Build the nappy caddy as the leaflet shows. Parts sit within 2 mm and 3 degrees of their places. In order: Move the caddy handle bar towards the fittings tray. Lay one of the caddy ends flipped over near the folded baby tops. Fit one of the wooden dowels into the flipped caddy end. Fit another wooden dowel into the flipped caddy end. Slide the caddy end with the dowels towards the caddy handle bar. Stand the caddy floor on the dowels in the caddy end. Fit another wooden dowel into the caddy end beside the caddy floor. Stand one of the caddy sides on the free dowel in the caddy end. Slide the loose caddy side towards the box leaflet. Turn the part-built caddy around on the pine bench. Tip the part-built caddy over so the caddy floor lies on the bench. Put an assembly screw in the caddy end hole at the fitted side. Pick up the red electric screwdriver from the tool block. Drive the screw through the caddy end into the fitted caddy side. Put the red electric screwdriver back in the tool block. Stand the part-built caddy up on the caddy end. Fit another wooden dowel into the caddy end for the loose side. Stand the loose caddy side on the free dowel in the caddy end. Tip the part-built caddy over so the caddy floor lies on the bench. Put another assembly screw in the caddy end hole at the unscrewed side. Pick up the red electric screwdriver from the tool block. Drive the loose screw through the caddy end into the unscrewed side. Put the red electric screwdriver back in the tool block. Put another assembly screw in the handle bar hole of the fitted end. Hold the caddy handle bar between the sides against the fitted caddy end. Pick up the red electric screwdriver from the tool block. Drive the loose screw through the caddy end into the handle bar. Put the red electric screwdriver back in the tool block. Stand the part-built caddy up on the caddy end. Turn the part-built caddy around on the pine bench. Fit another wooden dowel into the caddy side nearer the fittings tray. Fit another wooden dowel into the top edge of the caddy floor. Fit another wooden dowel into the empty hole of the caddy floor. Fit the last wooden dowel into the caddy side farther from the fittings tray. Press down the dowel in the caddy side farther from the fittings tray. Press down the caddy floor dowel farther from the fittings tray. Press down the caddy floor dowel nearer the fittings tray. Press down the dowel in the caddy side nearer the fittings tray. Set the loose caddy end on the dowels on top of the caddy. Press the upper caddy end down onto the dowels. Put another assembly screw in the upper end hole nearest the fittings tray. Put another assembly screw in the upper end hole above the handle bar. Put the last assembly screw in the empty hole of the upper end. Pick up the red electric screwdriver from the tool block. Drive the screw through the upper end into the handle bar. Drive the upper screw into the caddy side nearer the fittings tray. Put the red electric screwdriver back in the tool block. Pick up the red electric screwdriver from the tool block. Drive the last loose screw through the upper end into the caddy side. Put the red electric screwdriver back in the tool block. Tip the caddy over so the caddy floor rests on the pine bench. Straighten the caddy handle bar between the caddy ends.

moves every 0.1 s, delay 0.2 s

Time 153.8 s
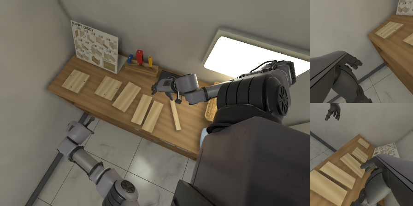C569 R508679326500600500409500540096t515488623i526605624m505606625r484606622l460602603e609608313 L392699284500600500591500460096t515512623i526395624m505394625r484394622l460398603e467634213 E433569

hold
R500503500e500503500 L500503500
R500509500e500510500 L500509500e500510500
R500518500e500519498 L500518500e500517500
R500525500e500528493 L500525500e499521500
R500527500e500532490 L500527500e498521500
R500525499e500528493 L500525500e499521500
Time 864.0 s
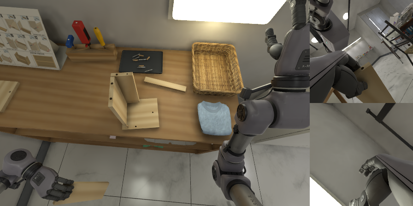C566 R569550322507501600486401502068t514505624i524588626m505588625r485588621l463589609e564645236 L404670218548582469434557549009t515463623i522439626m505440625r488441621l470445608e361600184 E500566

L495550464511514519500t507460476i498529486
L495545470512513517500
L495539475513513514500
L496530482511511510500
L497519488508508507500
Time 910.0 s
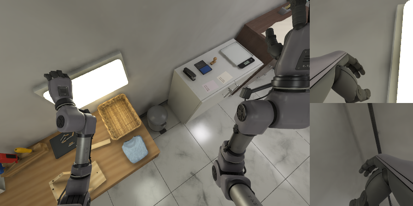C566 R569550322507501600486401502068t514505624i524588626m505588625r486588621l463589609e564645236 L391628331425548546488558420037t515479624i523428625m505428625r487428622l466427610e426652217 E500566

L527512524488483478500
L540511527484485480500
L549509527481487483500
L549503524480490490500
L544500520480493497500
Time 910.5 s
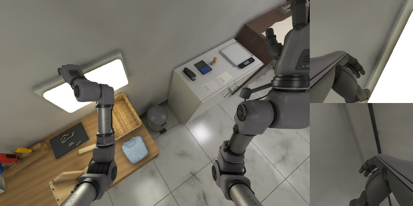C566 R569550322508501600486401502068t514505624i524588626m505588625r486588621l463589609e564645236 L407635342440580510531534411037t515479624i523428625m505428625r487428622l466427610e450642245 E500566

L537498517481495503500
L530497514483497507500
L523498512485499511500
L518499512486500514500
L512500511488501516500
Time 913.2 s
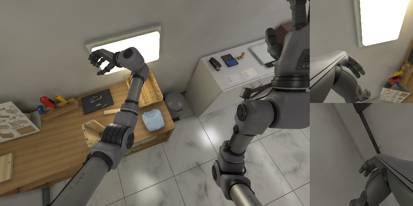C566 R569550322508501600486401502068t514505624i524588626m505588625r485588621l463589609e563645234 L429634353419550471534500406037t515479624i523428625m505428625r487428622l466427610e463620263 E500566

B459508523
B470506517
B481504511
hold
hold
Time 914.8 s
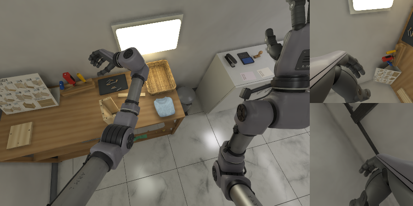C566 R569551322507501600486401502068t514505624i524588626m505588625r486588621l463589609e564645236 L429634353419550470534500406037t515479624i523428625m505428625r487428622l466427610e464620267 E500566

R500528500e500525494 L500528500e499524499
R500528500e500525495 L500528500e499523499
R500525500e500523498 L500525500e500523499
R500521500e500521501 L500521500e500522500
R500521500e500521500 L500521500e500522500
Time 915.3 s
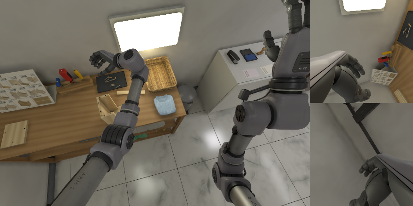C566 R569552322507501600486401502068t514505624i524588626m505588625r486588621l463589609e564646234 L429636353419550470534500406037t515479624i523428625m505428625r487428622l466427610e464620267 E500566

R500521500e500521501 L500521500e500522500
R500521500e500521500 L500521500e500522500
R500520500e500521501 L500520500e500521500
R500521500e500521501 L500521500e500521500
R500521500e500522500 L500522500e500522500
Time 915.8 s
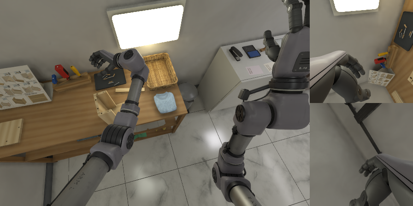C566 R569552322507501600486401502068t514505624i524588626m505588625r485588621l463589609e564646234 L429636353419550470534500406037t515479624i523428625m505428625r487428622l466427610e464620267 E500566

R500522500e500522500 L500522500e500522500
R500523500e500522499 L500522500e500522500
R500521500e500521500 L500521500e500521500
R500520500e500520501 L500520500e500521500
R500521500e500521501 L500521500e500522500
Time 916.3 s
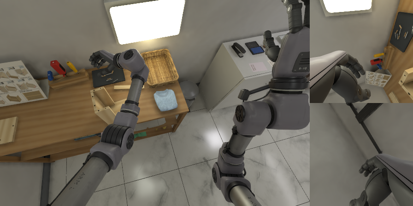C566 R569552322507501600486401502068t514505624i524588626m505588625r486588621l463589609e564646234 L429636353419550470534500406037t515479624i523428625m505428625r487428622l466427610e464620267 E500566

R500521500e500522501 L500521500e500522500
R500523500e500523500 L500523500e500522500
R500521500e500522500 L500521500e500522500
R500522500e500522500 L500522500e500522500
R500521500e500521501 L500521500e500522500
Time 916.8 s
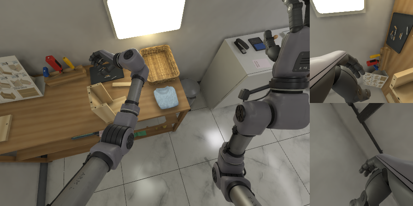C566 R569552322507501600486401502068t514505624i524588626m505588625r486588621l463589609e564646235 L429636353419550470534500406037t515479624i523428625m505428625r487428622l466427610e464620267 E500566

R500522500e500522500 L500522500e500522500
R500522500e500522500 L500522500e500522500
R500520500e501521502 L500520500e500521500
R500516500e501519506 L500516500e501520501
R500511500e501514506 L500511500e501516501
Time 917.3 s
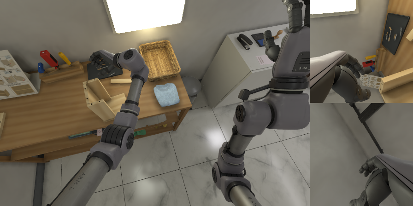C566 R569552322507501600486401502068t514505624i524588626m505588625r485588621l463589609e564646235 L429635353419550470534500406037t515479624i523428625m505428625r487428622l466427610e464620267 E500566

R500506500e500507503 L500506500
R500502500
hold
hold
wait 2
L506499506505501497500
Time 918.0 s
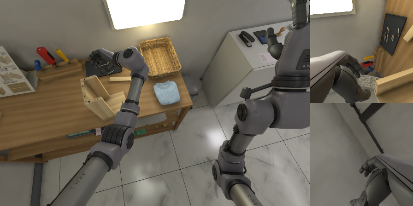C566 R569550322507501600486401502068t514505624i524588626m505588625r485588621l463589609e564645236 L429634353419550470534500406037t515479624i523428625m505428625r487428622l466427610e464620267 E500566

L509499510509502495500
L505511505505501497500
L497526496498500501500
L493530491494499504500
L493521492494499504500
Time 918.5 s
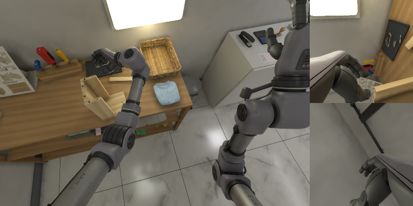C566 R569550322507501600486401502068t514505624i524588626m505588625r486588621l463589609e564645236 L430639355420554474533504406037t515479624i523428625m505428625r487428622l466427610e465621266 E500566

L496510496
hold
hold
hold
hold
L500501500
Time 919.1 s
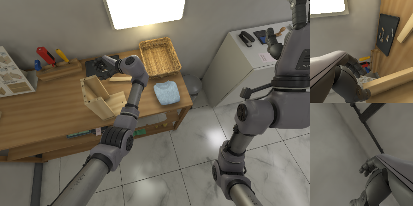C566 R569550322507501600486401502068t514505624i524588626m505588625r486588621l463589609e564645236 L428644353419550471534500406037t515479624i523428625m505428625r487428622l466427610e463622265 E500566

L501501500
hold
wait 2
L491505497
L482511494
L476515491
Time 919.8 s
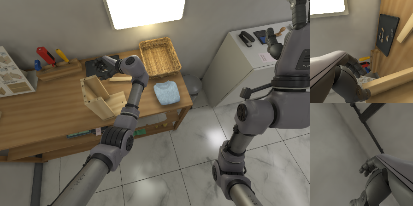C566 R569550322507501600486401502068t514505624i524588626m505588625r486588621l463589609e564645236 L428644353419550471534500406037t515479624i523428625m505428625r487428622l466427610e463623265 E500566

L476514491
L481512493
L485509495
L492505497
hold
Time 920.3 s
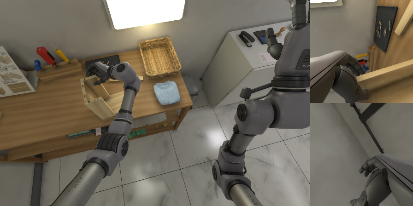C566 R569550322507501600486401502068t514505624i524588626m505588625r486588621l463589609e564645236 L417651349419550471534500406037t515479624i523428625m505428625r487428622l466427610e457629261 E500566

hold
hold
Lt500496500i500503500m500503500r500504500l501503500
Lt500495500i500504500m500505500r500505500l501504500
Lt500495500i500504500r500505500l501504500
Lt500496500i500504500m500505500r500505500l501505500
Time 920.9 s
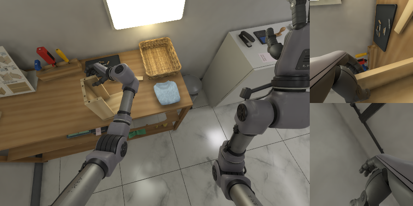C566 R569550322507501600486401502068t514505624i524588626m505588625r486588621l463589609e564645236 L416652349419550471534500406031t515476624i523430625m505430625r487430622l467429610e457630260 E500566

Lt500496500i500504500m500505500r500505500l501505500
Lt500496500i500504500m500505500r500505500l501505500
Lt500496500i500504500m500505500r500505500l501506500
Lt500496500i500504500m500505500r500505500l501506500
Lt500496500i500505500m500505500r500505500l501506500
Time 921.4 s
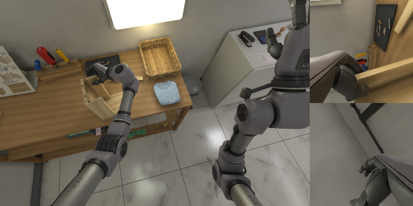C566 R569550322507501600486401502068t514505624i524588626m505588625r486588621l463589609e564645236 L416652349419550471534500406019t515470624i522436625m505437625r488438622l468436610e457630260 E500566

Lt500496500i500505500m500505500r500505500l501506500
Lt499500500i500505500m500501500r500501500l501506500
Li500505500l501506500
Lt501489497i500504499m500503499r500503499l500502500
Lt503470488i499513494m500509496r500505498
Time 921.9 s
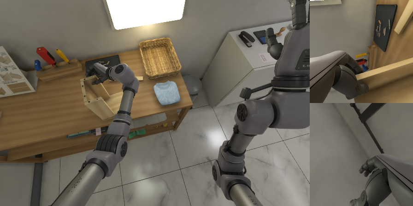C566 R569550322507501600486401502068t514505624i524588626m505588625r486588621l463589609e564645236 L416651349419550471534500406013t515469625i521442626m505441626r488441622l470445610e457630260 E500566

Lt506456477i498521489m500513494r501507497
Lt507454472i498524487m500514493r501508497
Li498525488m500515493l500501500
Lt508455473
hold
L500500500500500500500i498525487
hold
L495498498501500497500
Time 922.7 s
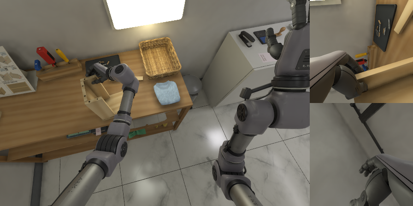C566 R569550322507501600486401502068t514505624i524588626m505588625r486588621l463589609e564645236 L416652348419550471534500406009t514465624i521442625m505442626r488442622l471447610e457630260 E500566

L486496495503500493500
L475494491504500489500
L467493488506500485500
L463494486507500483500t507457474i498527486m500516492
L462496486507500482500
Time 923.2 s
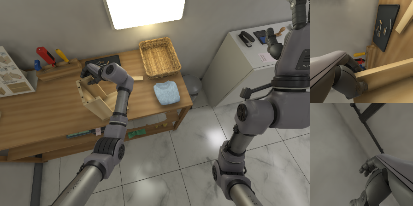C566 R569550322507501600486401502068t514505624i524588626m505588625r486588621l463589609e564645236 L408650346427563474534500406008t515464624i522441626m505442626r488443622l471447610e452634257 E500566

L461499486507500482500
L461503486507500482500
L462507486507500482500
L463511486507500481500
L464515486507500481500
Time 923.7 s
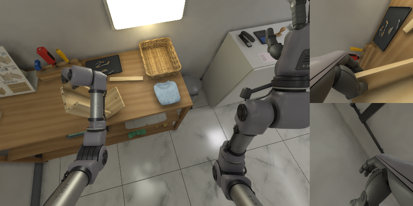C566 R569550322507501600486401502068t514505624i524588626m505588625r486588621l463589609e564645236 L389650339450585483533500406008t515465624i521441625m505442626r488443622l471447610e432639251 E500566

L465518487507499481500
L467521487507499481500
L468524487507499480500
L470527487506500480500i498524488m500515493
L472529487506499480500
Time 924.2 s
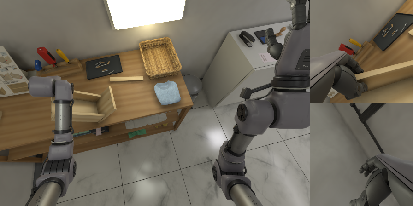C566 R569551322507501600486401502068t514505624i524588626m505588625r486588621l463589609e565645236 L372657333479597493533501406008t513466624i521443625m505442625r488442622l471447610e403638238 E500566

L473530488507499481500
L473531488507499481500
L475531489507499481500
L477532491507498481500
L478534491507498481500
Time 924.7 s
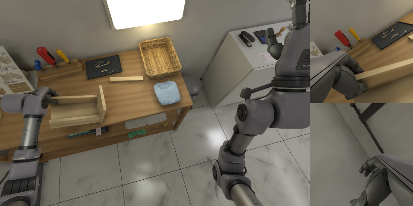C566 R569550322507501600486401502068t514505624i524588626m505588625r486588621l463589609e565645236 L359672328512599504532500405009t514466624i521442625m505442626r488441622l471447610e383629224 E500566

L479536492506499482500
L482534493506499483500t510456474m500516492r501509496
L485530495506498485500
L488525496505498488500
L492518497503499491500
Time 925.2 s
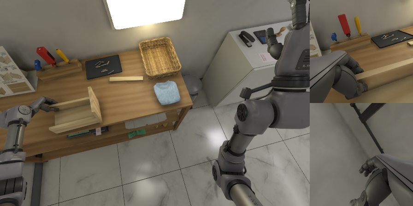C566 R569550322507501600486401502068t514505624i524588626m505588625r486588621l463589609e564645236 L351688325541590514533500405009t514466624i521443625m505442626r488441622l471447610e379625228 E500566

L495510499502499494500
L497504500
hold
hold
L499499501
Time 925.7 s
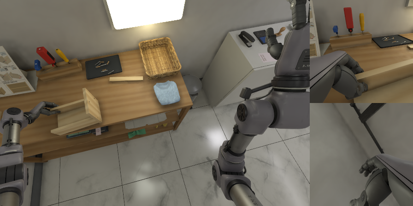C566 R569550322507501600486401502068t514505624i524588626m505588625r486588621l463589609e564645236 L349693324549585518533500406009t515466624i521443625m505442626r488442622l471447610e380622236 E500566

hold
hold
L498499501
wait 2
L498499501
hold
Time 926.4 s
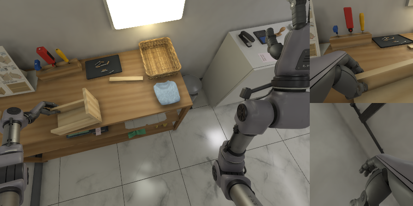C566 R569550322507501600486401502068t514505624i524588626m505588625r486588621l463589609e564645236 L349694324549585518533500406009t515466624i521443625m505442626r488442622l471447610e380622236 E500566

Lt507465484i498519492m500512494r500507497
Lt503487496i499507498m500504498r500502499
Lt500501500i500499500m500499500r500499500
Ll500499500
Li500499500m500499500r500499500l500498500
L499500500t500499499i500499500m500499500r500499500
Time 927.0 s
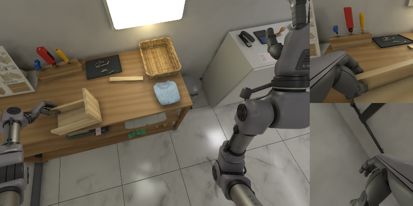C566 R569550322507501600486401502068t514505624i524588626m505588625r485588621l463589609e564645236 L349694325549585518533500406012t514468624i521442625m505441626r488441622l471447610e380622236 E500566

Lt500501499i500497500m500497500r500497500l499496500
Lt501505500i501493500m500494500r499494500l498492500
Lt501508500i501490500m500491500r499491500l497488500
Lt501510500i501488500m500490499r499490500l498489500
Lt500506500i501493500l498489500
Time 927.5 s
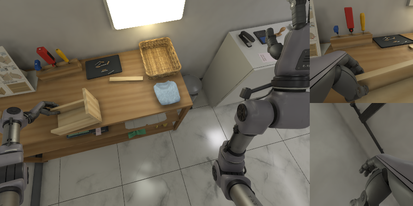C566 R569550322507501600486401502068t514505624i524588626m505588625r486588621l463589609e564645236 L348693325549585518534500406023t515473624i522435625m505435626r488435622l469438610e380622236 E500566

Lm500496500
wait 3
Lt500499500
hold
L501500499
hold
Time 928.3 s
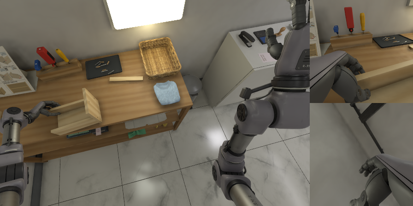C566 R569550322507501600486401502068t514505624i524588626m505588625r486588621l463589609e564645236 L348693325549585518534500406036t515479624i523428625m505428626r487428622l467427610e380622236 E500566

hold
hold
hold
L495491499
L490481496
L485475495
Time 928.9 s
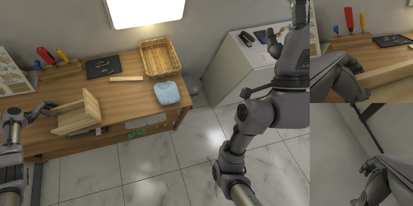C566 R569550322507501600486401502068t514505624i524588626m505588625r486588621l463589609e564645236 L349693324549585518534500406036t515479624i523428625m505428626r487428622l467427610e380622235 E500566

L485475494
L488479496
L492485497
L496492498
hold
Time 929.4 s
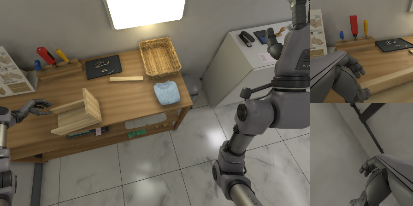C566 R569550322507501600486401502068t514505624i524588626m505588625r485588621l463589609e564645236 L342682322549585518534500406036t515479624i523428625m505428626r487428622l467427610e374618230 E500566

hold
L500500500
hold
B503499505
B508498513
B514497523
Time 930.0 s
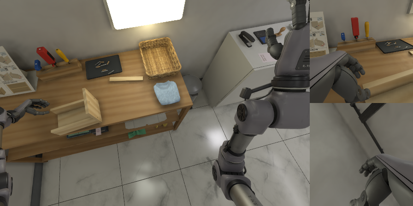C566 R569550322507501600486401502068t514505624i524588626m505588625r485588621l463589609e564645236 L341681322549585518534500406036t515479624i523428625m505428626r487428622l467427610e373617229 E500566

B519497533
B524496542
B529495552
B533494558
B538494565
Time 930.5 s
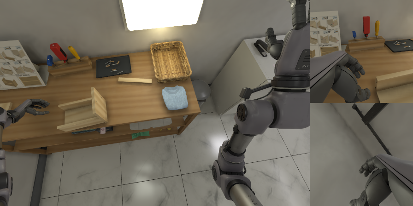C566 R569550322507501600486401502068t514505624i524588626m505588625r486588621l463589609e564645236 L341681322549585518534500406036t515478624i523428625m505428626r487428622l467427610e373617229 E500566

B542494572
B544494577
B547494582
B548493583
B550493586
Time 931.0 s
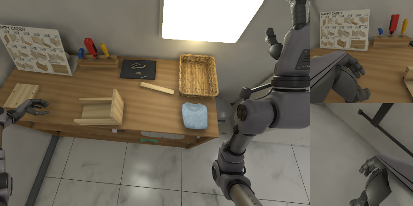C566 R569550322508501600486401502068t514505624i524588626m505588625r486588621l463589609e564645236 L341681322549585518534500406036t515478624i523428625m505428626r487428622l467427610e373617229 E500566

B549493586
B549494586
B548494584
B547494582
B544494578
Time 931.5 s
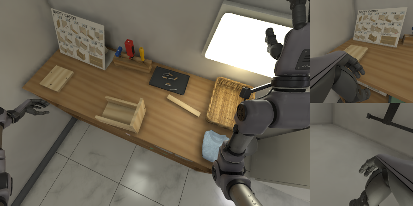C566 R569550322508501600486401502068t514505624i524588626m505588625r486588621l463589609e564645236 L341681322549585518534500406036t515478624i523428625m505428626r487428622l467427610e373617229 E500566

B542494573
B538494565
B534494560
B529495551
B524496542
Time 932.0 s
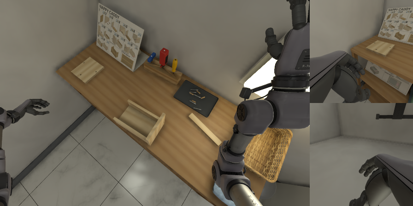C566 R569550322508501600486401502068t514505624i524588626m505588625r486588621l463589609e564645236 L341681322549585518534500406036t515478624i523428625m505428626r487428622l467427610e373617229 E500566

B519497533
B513497524
B507498514
hold
hold
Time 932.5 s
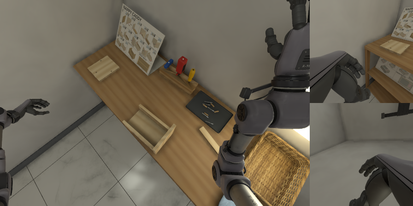C566 R569550322507501600486401502068t514505624i524588626m505588625r486588621l463589609e564645236 L341681322549585518534500406036t515478624i523428625m505428626r487428622l467427610e373617229 E500566

hold
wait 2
Ri500501500
Rt500497501i500504501m500491498r500496500
Rt501491501i501510501m500474486r502478493l503486502
Rt500486500i501514500m500458464r503456472l508461494
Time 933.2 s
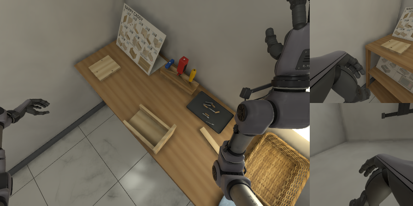C566 R569550322507501600486401502069t514504624i524589626m505587625r486588621l463589609e564645236 L341681322549585518534500406036t515478624i523428625m505428626r487428622l467427610e373617229 E500566

Rt501486498i501512498m500465458r503458454l510449470
Rm500482468r501475453l506465453
Rm500495485r500493471l502487457
Rm500498493l499502479
Rm500500495r500500497l500501493
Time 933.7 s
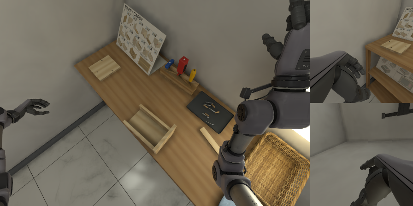C566 R569550322507501600486401502070t515488623i526603625m505544580r489540569l473536567e564645236 L341681322549585518534500406036t515478624i523428625m505428626r487428622l467427610e373617229 E500566

Rl500500498
hold
Rl500500499
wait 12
R500503501499500501500t500503501i500499500 L501499501
R502516505493500504500t500509501i500496500 L505494506501500501500
R504533511486500508500t500512501i500494500 L511488511503501503500
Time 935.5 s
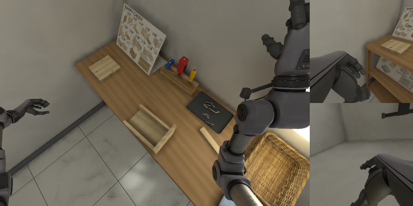C566 R569550322507501600486401502070t515488623i526603625m505544575r489540566l473538560e564645236 L341681322549585518534500406036t515478624i523428625m505428626r487428622l467427610e373617229 E500566

R506548515481500512500t500513500i500493499 L518481516504501505500
R507557516478501515500t500511496i500494499 L523476519506501506500
R509561516477503516500t500511491i500493498 L528471520507502507500
R509562515477504515500t500511487i500492494 L531467521507502507500
R509562513477505515500t500510488i500490489 L534463522508502508500
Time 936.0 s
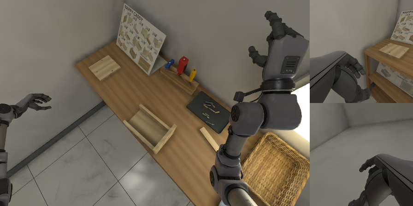C566 R571573328505530595505405530047t516505623i525592626m505544575r489540566l473538560e560649229 L349672329543587523532509406036t515478624i523428625m505428626r487428622l467427610e373620223 E500566

R509563512478506515500t500510492i500490486 L538460522509502509500
R510564510478507514500t500511496i500491489 L540458521510503509500
R510565508479509513500t500510499i499491495 L542457519510503510500
R510563506480510512500t500510500i499490499 L541457516511503510500
R510565505480511512500t500508500i499489500 L542455514511502510500
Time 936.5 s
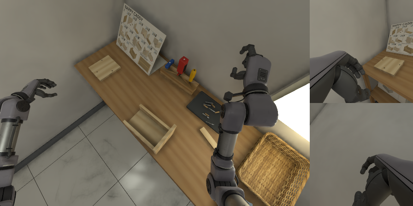C566 R576607333500564577533428561023t516522608i524576610m505544575r489540566l473538560e558651224 L367652340531589535525528407036t515478624i523428625m505428626r487428622l467427610e376624221 E500566

R511565503480511511500t500501500i500497499 L542455511511502510500
R512565501481512510500t500502498i499494497m500500498r500500498l500500499 L543455508510503510500
R512566498481513509500t500492500i500498500m500500499r500500499l500499500 L544454505511503511500
R511564496481514507500t500497500i500496501l500499500 L543455502510503510500
R512563494481514506500t500500501i500498501m500500501r500500501l500500501 L543456499510503510500
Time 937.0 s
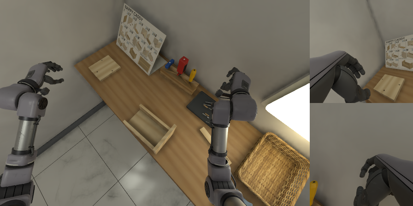C566 R582641334497586551559460571010t516529608i523565608m505544574r489540566l473538559e556651222 L389629346516585550514549414036t515478624i523428625m505428626r487428622l467427610e387632226 E500566

R513564492482515505500 L543454496511503510500
R515563489482515503500t500505500l500501500 L543455493511503511500
R515562486482515502500t500507497i499493497m500500499r500500499l500500499 L541457490510502510500
R514557485484514500500t502516493i499485492m500500497r500500497l500500497 L538461489509502509500
R514550484486513499500t500501500i500501501m500500501r500500501l500499500 L533466488508502508500
